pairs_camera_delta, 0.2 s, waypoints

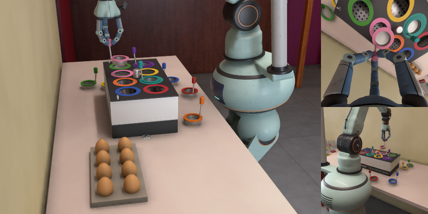R -189 -242 1475, 1 91 41, 36 38 -85, 10, tips 0 -13 146, 13 7 146, -11 7 145. Base. Camera 655, -1 -91 -41

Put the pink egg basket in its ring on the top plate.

position x=+5 y=+23 z=+20 rotation rx=+0.2 ry=-6.5 rz=-3.3 grip=-10 thumb thumb_x=+0 thumb_y=+12 thumb_z=-7 index index_x=-17 index_y=-10 index_z=-11 middle middle_x=+16 middle_y=-8 middle_z=-10 | base forward=+0 left=+0 turn_left=+0.0
